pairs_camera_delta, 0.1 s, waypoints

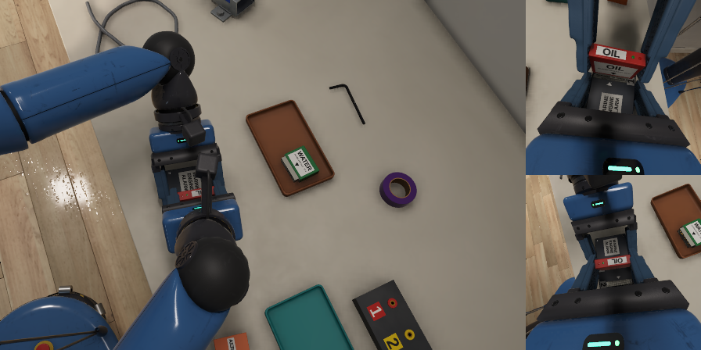R -99 31 651, -21 -32 92, 97 -18 16, 54. L -112 40 703, 10 93 36, -97 18 -17, 75. Camera 692, 9 -40 -91

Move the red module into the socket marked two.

R: position x=+2 y=-1 z=-1 rotation rx=+0.0 ry=+0.0 rz=+0.2 grip=-10 | L: position x=+0 y=+2 z=+4 rotation rx=+0.1 ry=-0.1 rz=-0.4 grip=-10
